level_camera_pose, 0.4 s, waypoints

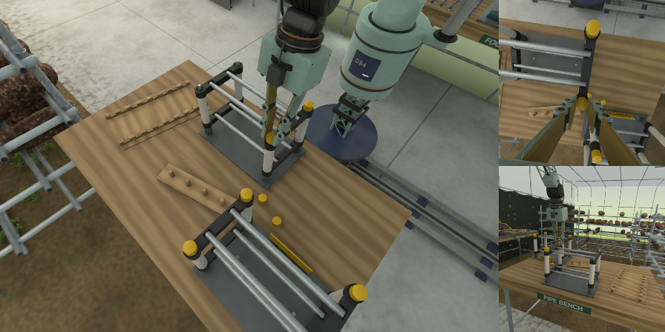R 67 520 429, -12 98 -13, 73 0 -69, 26. Camera 777, 1 85 53, 100 -1 0
R517630357488598487573500431026

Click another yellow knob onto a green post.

R517630357488598487573500431048
